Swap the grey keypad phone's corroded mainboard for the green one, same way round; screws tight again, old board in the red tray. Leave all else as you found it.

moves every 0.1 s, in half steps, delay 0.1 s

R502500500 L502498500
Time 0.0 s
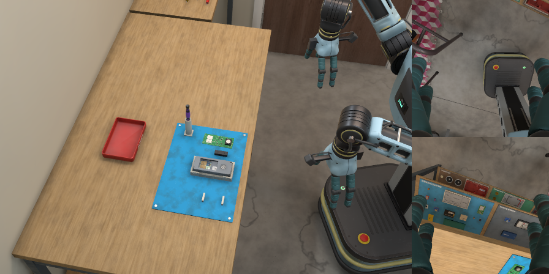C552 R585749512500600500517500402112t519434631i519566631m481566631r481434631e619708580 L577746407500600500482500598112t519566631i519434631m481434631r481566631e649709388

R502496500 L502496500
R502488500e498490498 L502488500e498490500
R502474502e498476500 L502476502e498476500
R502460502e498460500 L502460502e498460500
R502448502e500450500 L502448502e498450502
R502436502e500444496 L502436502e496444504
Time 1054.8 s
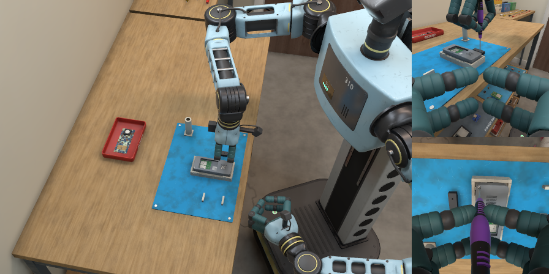C552 R511766443497600499486499401003t518490607i519509607m481505609r481496609e508713520 L535766404458512590590500543003t519510609i519490609m481490609r481510609e631739348

R502502504500500500500i509485486
R502502504i509485486
Ri509485486
Ri509485486
R502502504500510500500i509485486
R503502508500540500500i509485486
R505502514500572500500i509485486
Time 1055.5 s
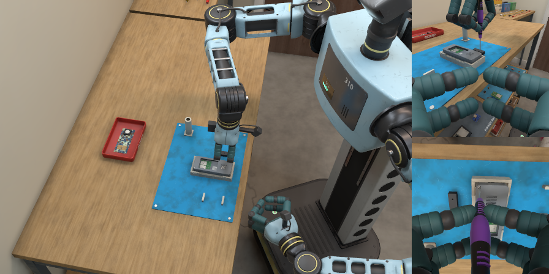C552 R511766443498600499480499402003t518490607i519509607m481505609r481496609e508713520 L535766404458512590590500543003t519510609i519490609m481490609r481510609e631739348

R508502517500594502500i509485486
R510502517500604502500i509485486
R511502515500608500500i509485486
R513502515500608500500i509485486
R515502513500608500500i509485486
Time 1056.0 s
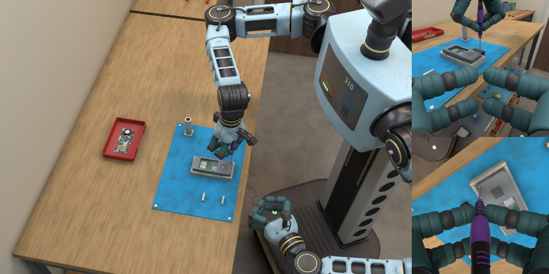C552 R513766446498600501423499437003t518490607i519509607m481505609r481496609e508714522 L535766404458512590590500543003t519510609i519490609m481490609r481510609e631739348

R517502511500608500500i509485486
R519502506500608500500i509485486
R518502504502610500500i509485486
R518502502502610500500i509485486
R518502500500610500500i509485486
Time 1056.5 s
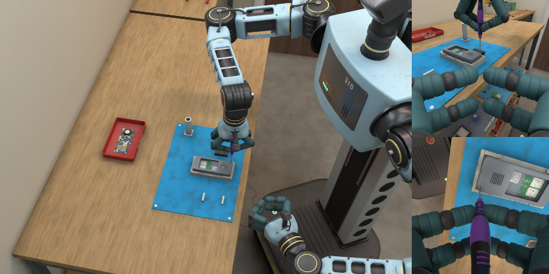C552 R516766447499600503400499506003t518490607i519509607m481505609r481496609e509716522 L535766404458512590590500543003t519510609i519490609m481490609r481510609e631739348

R518502496500608500500i509485486
R518502494500608500500i509485486
R515502493500608500500i509485486
R515502491500608500500i509485486
R513502489500608500500i509485486
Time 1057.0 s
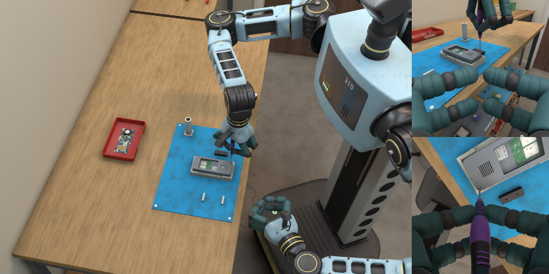C552 R519766446501600502431499573003t518490607i519509607m481505609r481496609e509718520 L535766404458512590590500543003t519510609i519490609m481490609r481510609e631739348

R511502487500608500500i509485486
R507502485500610500500i509485486
R505502486500610500500i509485486
R503502484500610500500i509485486
R501502484500608498500i509485486
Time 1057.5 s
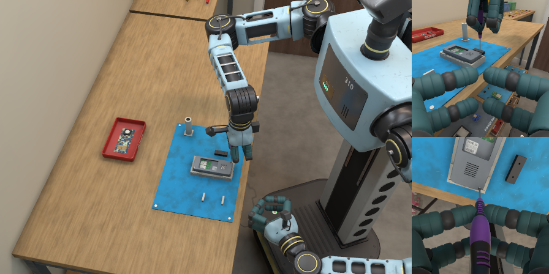C552 R521766443502600501499499600003t518490607i519509607m481505609r481496609e509720517 L535766404458512590590500543003t519510609i519490609m481490609r481510609e631739348

R499502486500608498500i509485486
R495502486500608500500i509485486
R493502487500608500500i509485486
R491502489500608500500i509485486
R489502491500608500500i509485486
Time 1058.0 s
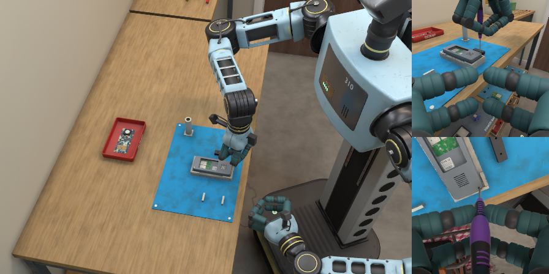C552 R520766439503600499567499574003t518490607i519509607m481505609r481496609e510722515 L535766404458512590590500543003t519510609i519490609m481490609r481510609e631739348

R487502493500610500500i509485486
R486502495500610500500i509485486
R484502497500610500500i509485486
R484502499498608500500i509485486
R484502501498608500500i509485486
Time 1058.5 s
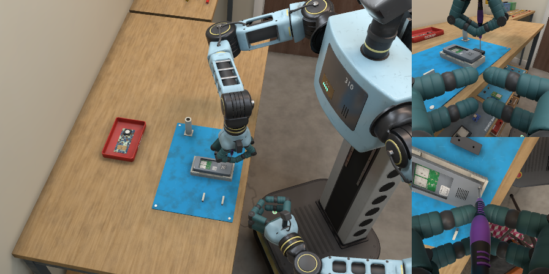C552 R516766438502600497600499508003t518490607i519509607m481505609r481496609e510724515 L535766404458512590590500543003t519510609i519490609m481490609r481510609e631739348

R484504505500608500500i509485486
R485504507500608500500i509485486
R485502509500610500500i509485486
R487502511500610500500i509485486
R489502513500610500500i509485486
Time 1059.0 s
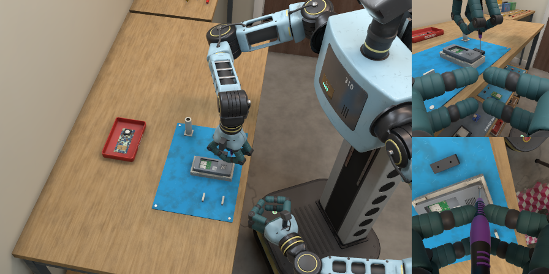C552 R513766439500600497578499438003t518490607i519509607m481505609r481496609e511726516 L535766404458512590590500543003t519510609i519490609m481490609r481510609e631739348

R491502515500598500500i509485486
R493502511500568502500i509485486
Ri509485486
R500502504i509485486
Ri509485486
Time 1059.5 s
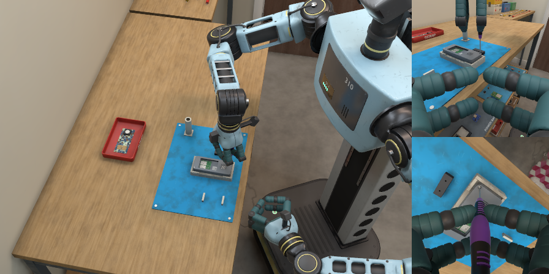C552 R512766440498600498544499410003t518490607i519509607m481505609r481496609e511728516 L535766404458512590590500543003t519510609i519490609m481490609r481510609e631739348

R500502504500502500500i509485486
Ri509485486
Ri509485486
Ri509485486
R500498502i509485486
R502492502i509485486
R502488500498490500500i509485486
R504490498498476500500i509485486
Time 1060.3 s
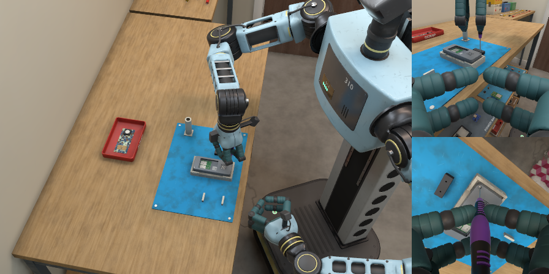C552 R512765440498600498544499410003t518490607i519509607m481505609r481496609e511728516 L534766404458512590590500543003t519510609i519490609m481490609r481510609e631739348

R508492495500440500500i509485486
R511496491500402500500i509485486e491470493
R517496488500370500500i509485486e490464495
R519494490498354500500i509485486
R524494496498348500500i509485486
